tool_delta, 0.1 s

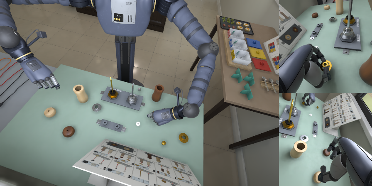R -348 519 371, 0 100 0, 77 0 -63, 29, tips 16 16 107, 16 78 107, 6 43 74, -10 40 66, -21 39 59. L 144 689 320, -14 91 38, 94 0 33, 4, tips 17 -32 106, 18 -60 108, 7 -43 67, -10 -41 60, -21 -40 54. Base. Camera 711, 7 83 55, 100 -9 0

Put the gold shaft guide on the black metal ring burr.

R499500500500500500501t500499500i500501500m500500500r500500500l500500500 L519467475497501505497t500499499i500502499m500500500r500500500l500500500 B500500500
